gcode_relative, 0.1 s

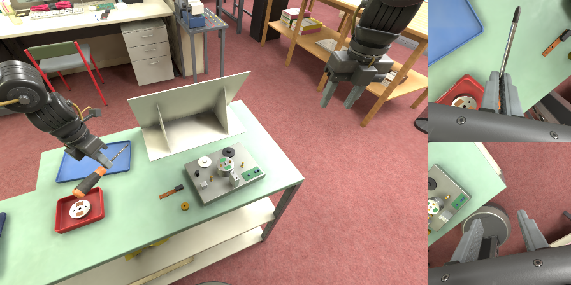R 556 -289 322, 0 1 -100, 0 -100 -1, 50. L 481 341 131, -1 -24 -97, -46 -86 21, 5. Base. Camera 128 3 649, 66 2 -76, 3 -100 0

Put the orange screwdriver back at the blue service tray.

T2 G91 G1 X12.7 Y23.0 Z-7.5 A2.5 B-1.1 C-9.9 S0.0
